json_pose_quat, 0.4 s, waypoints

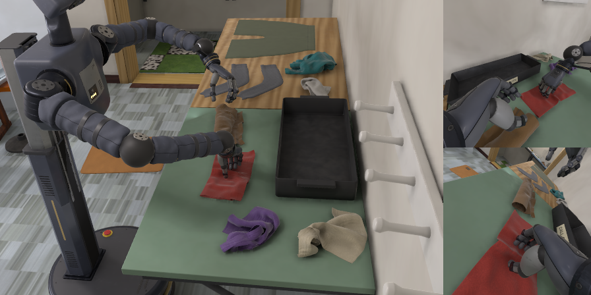R 552 -6 16, 0 2 -100, 0 100 2, 35, tips 15 23 124, 21 74 126, 4 73 126, -12 73 122, -28 75 109. L 506 223 183, -8 -57 -82, -96 26 -9, 42, tips 15 -18 125, 21 -76 126, 4 -76 126, -13 -76 122, -27 -78 109. Base. Camera 801 -1345 1019, -16 82 -55, 99 15 -6
{"right": {"position": [0.552, -0.006, 0.016], "rotation": [0.002, 0.002, 1.000, 0.008], "gripper": 0.035, "thumb": [0.015, 0.023, 0.124], "index": [0.021, 0.074, 0.126], "middle": [0.004, 0.073, 0.126], "ring": [-0.012, 0.073, 0.122], "little": [-0.028, 0.075, 0.109]}, "left": {"position": [0.506, 0.223, 0.183], "rotation": [0.211, 0.569, -0.765, 0.214], "gripper": 0.042, "thumb": [0.015, -0.018, 0.125], "index": [0.021, -0.076, 0.126], "middle": [0.004, -0.076, 0.126], "ring": [-0.013, -0.076, 0.122], "little": [-0.027, -0.078, 0.109]}, "base": [0.000, 0.000, 0.000]}

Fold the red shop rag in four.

{"right": {"position": [0.551, -0.007, 0.010], "rotation": [0.000, 0.001, 1.000, 0.008], "gripper": 0.003, "thumb": [0.018, 0.048, 0.117], "index": [0.021, 0.059, 0.122], "middle": [0.004, 0.065, 0.124], "ring": [-0.012, 0.067, 0.122], "little": [-0.028, 0.069, 0.109]}, "left": {"position": [0.507, 0.223, 0.183], "rotation": [0.212, 0.569, -0.765, 0.214], "thumb": [0.015, -0.019, 0.125], "little": [-0.027, -0.077, 0.109]}}
